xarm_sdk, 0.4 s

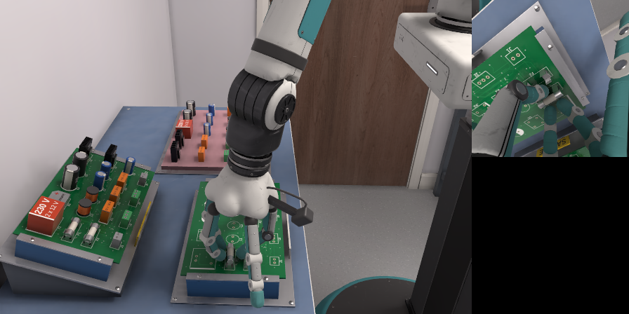R 494 339 50, 17 5 -98, 98 5 18, 19, tips 0 -17 147, 110 -36 132, 10 14 146, -10 14 147, -109 -36 132. Base. Camera 455 846 516, 5 -86 -51, -100 -5 -1
arm.set_servo_cartesian([493.9, 338.7, 49.6, 169.8, -2.2, 93.1])
arm.set_gripper_position(100)
arm.move_thumb(0.0, -17.3, 146.6)
arm.move_index(110.2, -35.5, 131.8)
arm.move_middle(9.8, 13.9, 146.3)
arm.move_ring(-10.4, 14.2, 146.6)
arm.move_little(-109.3, -35.5, 132.2)
base.move(0.0, 0.0, 0.0)

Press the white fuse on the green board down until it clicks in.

arm.set_servo_cartesian([495.8, 339.1, 48.0, 170.1, -1.7, 90.6])
arm.set_gripper_position(102)
arm.move_thumb(0.0, -16.9, 146.2)
arm.move_index(112.8, -36.7, 129.2)
arm.move_middle(9.9, 14.2, 146.3)
arm.move_ring(-10.4, 14.0, 146.4)
arm.move_little(-112.0, -36.2, 129.8)
base.move(-0.1, -0.2, 0.0)
